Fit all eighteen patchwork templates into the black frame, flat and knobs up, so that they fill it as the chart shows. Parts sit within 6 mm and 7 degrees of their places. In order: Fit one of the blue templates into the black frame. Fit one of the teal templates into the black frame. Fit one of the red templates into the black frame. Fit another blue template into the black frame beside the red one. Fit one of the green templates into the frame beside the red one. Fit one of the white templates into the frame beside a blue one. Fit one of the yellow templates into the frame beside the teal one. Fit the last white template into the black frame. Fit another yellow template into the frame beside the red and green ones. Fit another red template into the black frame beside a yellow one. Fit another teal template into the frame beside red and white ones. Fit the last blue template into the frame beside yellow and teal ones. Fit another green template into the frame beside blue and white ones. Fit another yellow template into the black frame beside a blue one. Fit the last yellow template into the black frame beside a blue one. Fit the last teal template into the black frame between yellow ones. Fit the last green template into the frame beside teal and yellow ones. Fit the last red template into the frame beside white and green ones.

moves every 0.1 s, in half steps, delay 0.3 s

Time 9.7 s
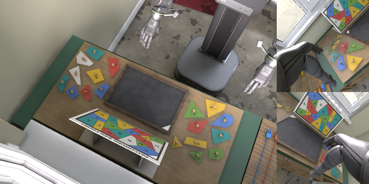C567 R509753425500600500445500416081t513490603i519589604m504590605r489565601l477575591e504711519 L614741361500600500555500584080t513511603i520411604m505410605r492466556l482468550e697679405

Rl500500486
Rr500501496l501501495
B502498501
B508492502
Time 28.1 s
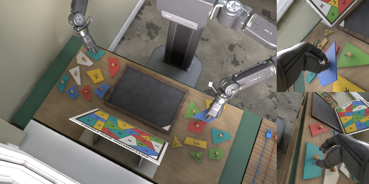C567 R427805444500600500554500416027t513519605i520558605m505559605r491534556l482532550e435729525 L573798343500600500552500586007t513470605i520451605m506450605r492468552l482466545e650729385

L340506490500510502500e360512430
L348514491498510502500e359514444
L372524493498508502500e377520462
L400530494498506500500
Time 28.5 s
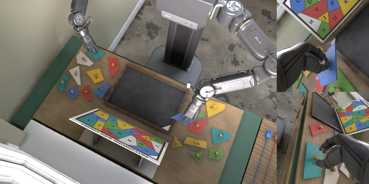C567 R427805445500600500554500416027t513519605i520558605m505559605r491534556l482532550e435729525 L546799341501600501557499582007t513470605i520451605m506450605r492468552l482466545e627731371

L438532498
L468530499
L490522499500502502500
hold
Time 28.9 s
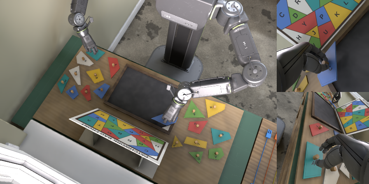C567 R426805445500600500554500416027t513519605i520558605m505559605r491534556l482532550e435729525 L524802340501600500560499580007t513470605i520451605m506450605r492468552l482466545e609734365

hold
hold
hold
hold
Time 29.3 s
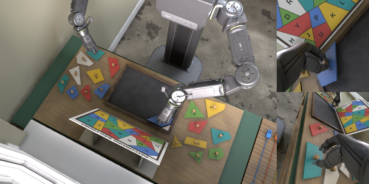C567 R427805445500600500554500416027t513519605i520558605m505559605r491534556l482532550e435729525 L522806340501600500561500579007t513470605i520451605m506450605r492468552l482466545e607736365

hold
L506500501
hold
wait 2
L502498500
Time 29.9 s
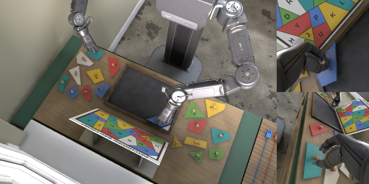C567 R426805445500600500554500416027t513519605i520558605m505559605r491534556l482532550e435729525 L522806340500600500561500579007t513470605i520451605m506450605r492468552l482466545e608736365

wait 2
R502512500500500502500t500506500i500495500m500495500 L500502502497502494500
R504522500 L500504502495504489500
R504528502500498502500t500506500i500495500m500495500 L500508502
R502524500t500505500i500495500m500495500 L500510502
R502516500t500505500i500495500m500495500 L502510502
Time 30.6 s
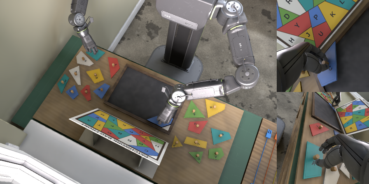C567 R427807445500600500554500416019t513523605i520555605m505556605r491534556l482532550e435729524 L522807340503600499562499579007t513470605i520451605m506450605r492468552l482466545e606736365

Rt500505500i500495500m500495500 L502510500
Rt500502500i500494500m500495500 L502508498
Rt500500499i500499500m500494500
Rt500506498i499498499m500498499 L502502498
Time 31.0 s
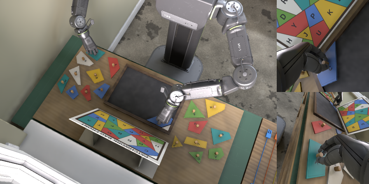C567 R427811445500600500555500416010t513528605i520550606m505550606r491534556l482532550e434729523 L522808340505600498562498578007t513470605i520451605m506450605r492468552l482466545e605736365

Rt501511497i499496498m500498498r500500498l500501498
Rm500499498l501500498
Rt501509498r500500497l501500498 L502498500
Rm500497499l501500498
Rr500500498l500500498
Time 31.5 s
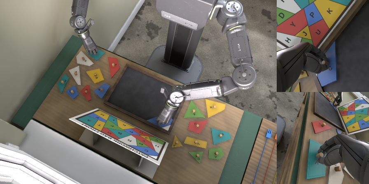C567 R427811445499600500555500416007t512529605i520549606m505548605r491534555l482533549e434729523 L522809340505600498562498578007t513470605i520451605m506450605r492468552l482466545e605737365

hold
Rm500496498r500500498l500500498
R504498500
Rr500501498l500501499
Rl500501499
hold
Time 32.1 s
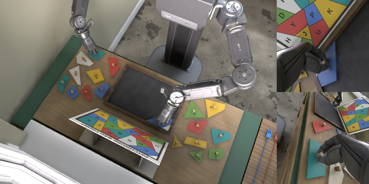C567 R427811445499600500555500416007t512529605i520549606m506549605r492533550l482533545e434729523 L522809340505600498562498578007t513470605i520451605m506450605r492468552l482466545e605737365

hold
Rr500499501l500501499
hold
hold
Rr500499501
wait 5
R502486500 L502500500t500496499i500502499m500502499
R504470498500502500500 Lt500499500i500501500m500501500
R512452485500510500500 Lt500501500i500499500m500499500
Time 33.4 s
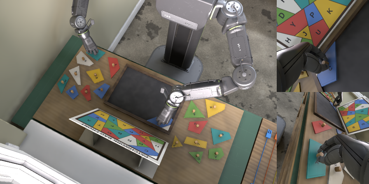C567 R427811445499600500555500416007t512529605i521549606m506549605r492532551l482535544e434729523 L522809340505600498562498578007t513470605i520451605m506450605r492468552l482466545e605737365

R519442466500520500500 L502500502t500501500i500498500m500498500
R537444433500536500500 Lt500502500i500497500m500497500
R552452405500552500500 L502498500t500503500i500497500m500497500
R564468382500564500500 L502486500t500508500i500492500m500492500r500499501l500500501
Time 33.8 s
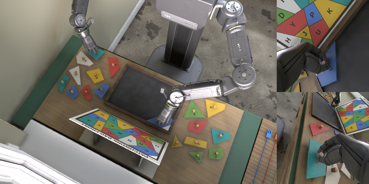C567 R428805442499600500551501414007t512529605i521549606m506549605r492532551l482535544e435729524 L522809340505600498562498578010t513472605i520450605m506449605r492468552l482466545e605737365

R571480370498572500500 L504472500m500494500r500499502
R576490361496576500500e460504373 L512456499500500502500r500499503
R581492353494580499500e465502346 L526446497502500504500l501502503
R581492347494582501500 L559454492503500508500
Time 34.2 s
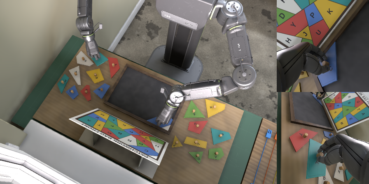C567 R436799425499600503520503402007t512529605i521549606m506549605r492532551l482535544e431729516 L522808340505600498562499578023t513478605i520443605m506442605r492467553l482466545e605736365

R582494345494584503500 L594470487503500508500r500499501e596478522
R581502347494582503500 L635488481503500506500l500500502e621482536
R579512353494580503500 L661498476e634484551
R571522374496570502500 L669510477e629492561
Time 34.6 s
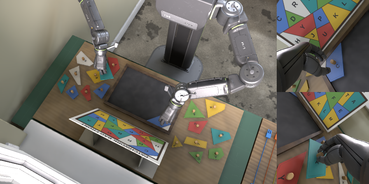C567 R447799404501600503480503402007t512529605i521549606m506548605r492532551l482535544e426729497 L527801339502600499562500578026t513480605i520442605m506441606r492467555l483468548e611733366

R558528401498556502500 L661522478e612496563
R539532435500538502500 L628528485e581500552
R519530466500522502500 L592528489
R507524487 L553520495
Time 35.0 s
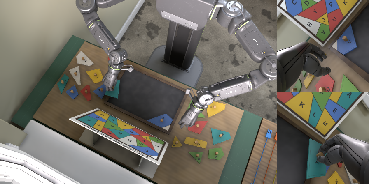C567 R460802378501600500438501422007t512529605i521549606m506548605r492532551l482535544e433736458 L556802334500600500562500578026t513480605i520442605m506441606r492466556l482467549e637730376

hold
L508504501
hold
hold
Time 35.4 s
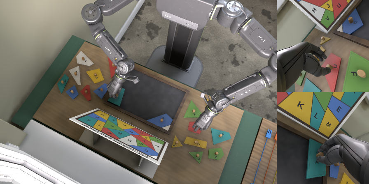C567 R462806373500600501431500428007t512529605i521549606m506548605r492532551l482535544e437739451 L567805332500600500562500578026t513480605i520442605m506441606r492466556l482467550e644731380

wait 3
R498500504 L498498504
L496496504
hold
hold
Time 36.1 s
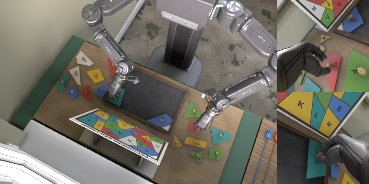C567 R462806373500600500431500428007t512529605i521549606m506549605r492532551l482535544e437739451 L568806332500600500562500578026t513480605i520442605m506441606r492466556l482467550e644731381

hold
R498502502500500498500 L500512504500498500500t500497500i500501500m500502500
R496504504498500496500 L502522504t500493500i500505500m500506500
R496508504 L502528504
R498508504 L500524502t500494500i500505500m500506500
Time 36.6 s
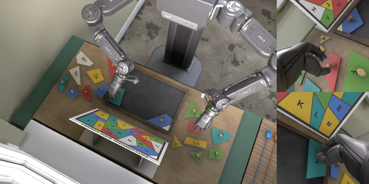C567 R462806373500600500431500428007t512529605i521549606m506549605r492532551l482535544e437739451 L567806332500600500562500578026t513480605i520442605m506441606r492466556l482467550e644731380

R498510502500500498500 L500516502t500494500i500505500m500506500
R498510502 L500508502t500494500i500505500m500506500
R498508500 Lt500497500i500505500
R496504500 Lt500499499i500505500m500500499
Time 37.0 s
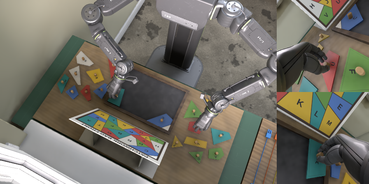C567 R462808374502600500431501428007t512529605i521549606m506549605r492532551l482535544e437740452 L567810332500600500562500579013t513473605i520447605m506448606r492466556l482467550e643733380

Li500505500
R498500502 Li500506500
L500500502t500493498i499501499m499504499r500500499
Lt500488497i499502498m499506498r500500498l500499499
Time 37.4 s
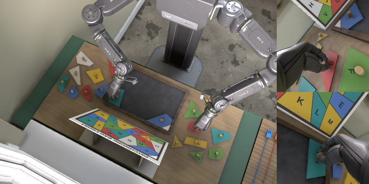C567 R461809373502600500431502428007t512529605i521549606m506549605r492532551l482535544e437741452 L568811332500600500562500579008t513472605i520453606m506449606r492466556l482467550e643733380

Lt500490497r500500497l500500498
Lt501492498
Lm500504499r500502499
hold
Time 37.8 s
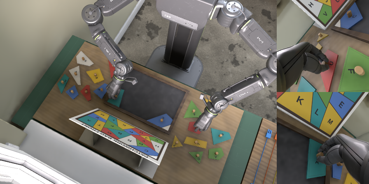C567 R461809373502600500431502428007t512529605i521549606m506549605r492532551l482535544e437741452 L568811332500600500562500579005t513470605i520454605m505450605r492466554l482467549e643733380

Lt500492498
Lr500502500
hold
Lm500504499
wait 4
R500500502t500504499i499498499m500498499 L500486502
Rt499500500i500499500m500499500 L497470506
Rt500499500i500501500m500501500 L488452517500504500500
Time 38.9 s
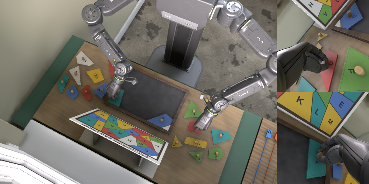C567 R461809373502600500431502428007t512529605i521549606m506549605r492532551l482535544e437741452 L568811332500600500562500579006t513470605i520454605m505449606r492469553l482467548e643733380

R500500502t500499500i500502500m500502500 L474442536500510500500
Rt500498500i500503500m500503500 L454444564500518500500
R500498502t500497500i500503500m500503500 L431450592500526500500e491486491
R500484502t500493500i500508500m500508500r500500501l500500501 L412466618500532500500e474494479
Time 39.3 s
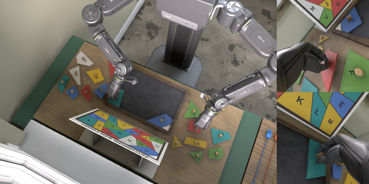C567 R461809373502600500431502428010t512527605i521550606m506550605r492532551l482535544e437741452 L566805334500600500563500578005t513470605i520454605m505449607r492469553l482467548e644731381

R498468502t501493500r500500502 L400482633500536500500e455500467
R490452503500496502500l501498503 L396494642502538500500e436506457
R477446506500490504500l500499503 L393500644502540500500
R451456509500476504500r500500501 L396508642502540502500
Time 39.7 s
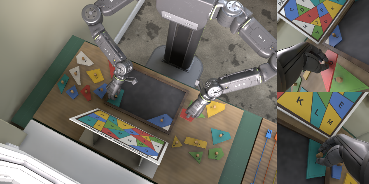C567 R461807373502600500431502428023t512522605i521557606m506557605r492532552l481535545e437740452 L553798351500600499575500566005t513470605i520454605m505449607r492469553l482467548e641730378

R423472510498462502500i499500500l500500501e468472559 L400516637502538502500
R392488513500446500500r500501501l500500501e464472577 L414524616502532502500
R370494517500436500500r500501502l501499503e468474577 L433530592500526500500
R359498520500430500500r500501501l500500501e475478570 L458532558500516500500
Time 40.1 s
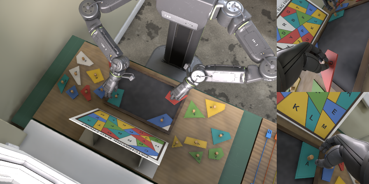C567 R454800374500600500439500420027t513519605i520559606m506559605r492532553l481533547e433735458 L536799375500600500588500548005t513470605i520454605m505449607r492469553l482467548e627733371

R353496520498430500500r500501501l500500501 L479530532
R355498520496432500500l500500501 L492520515
R356498516496434502500
R364506513496436504500
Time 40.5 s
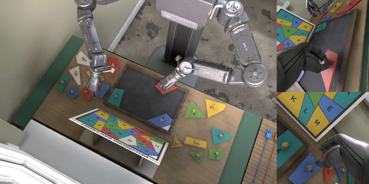C567 R432800378501600503474503404027t513519605i520559606m506559605r492533555l482533549e429731470 L527805387501600500593500537005t513470605i520454605m505449607r492469553l482467548e616738368

R376518512496438502500
R404526511496450500500
R435528510496464500500
R463520508496478502500
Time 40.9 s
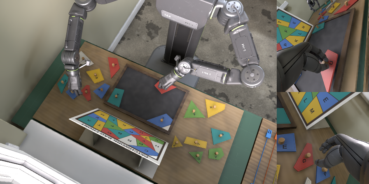C567 R409801380500600502510502401027t513519605i520559606m506559605r492534555l482533550e429736469 L527806387500600500593500537005t513470605i520454605m505449607r492469553l482467548e615739368

hold
hold
R502500502
hold
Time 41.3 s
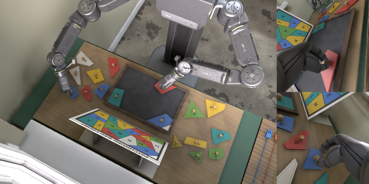C567 R400805381500600500527500404027t513519605i520559606m506559605r492534555l482533550e433742461 L527806387500600500593500537005t513470605i520454605m505449607r492469553l482467548e615739368

hold
hold
hold
R504496502 L504500500
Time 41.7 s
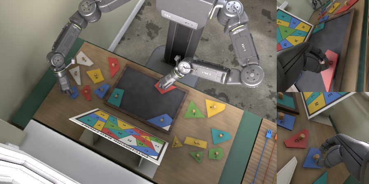C567 R400806381500600500527500404027t513519605i520559606m506559605r492534555l482533550e433742461 L527806387500600500593500537005t513470605i520454605m505449607r492469553l482467548e615739368

hold
hold
R504498502
L502498500
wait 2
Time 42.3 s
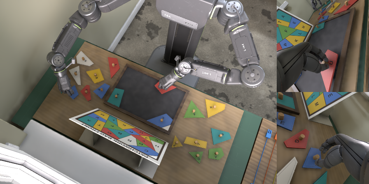C567 R400806381500600500527500404027t513519605i520559606m506559605r492534555l482533550e433742461 L527806387500600500593500537005t513470605i520454605m505449607r492469553l482467548e615739368

R504508502t500507500i500494500m500495500 L504502502490502503500
R504520502500500498500 L505506507483504506500
R504526502t500507500i500493500m500494500 L505510507483504506500
R504522500t500507500i500493500m500494500 L504510504
R502514500t500507500i500493500m500494500 L502510502
Rt500507499i500493499m499494499 L502510502
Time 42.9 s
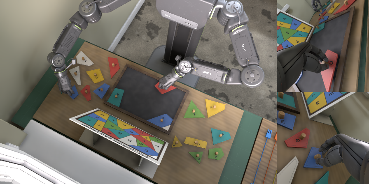C567 R400808381501600500527500404015t513526605i520553606m506554605r492534555l482533550e434744460 L527807387498600493593504536005t513470605i520454605m505449607r492469553l482467548e616741368

Rt500504499i500497499m499498499 L504508504
R502502502t500509497i499496498m499497498r500500499l501500499
Rt501513496i499495498m500495498r500500497l501500498
Rt501512496m500495498 L502500502
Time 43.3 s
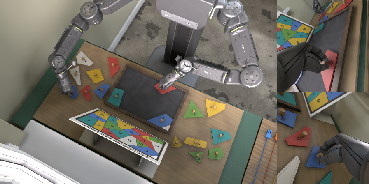C567 R400810381501600500527500404008t513529606i520548606m505550606r492534555l482533550e435745459 L527809387497600491593506535005t513470605i520454605m505449607r492469553l482467548e616743369

Ri499494498l501500498
Rt500511496r500500498l500500498
hold
Rr500500498l500500498
Rt500509497m500496498r500499500
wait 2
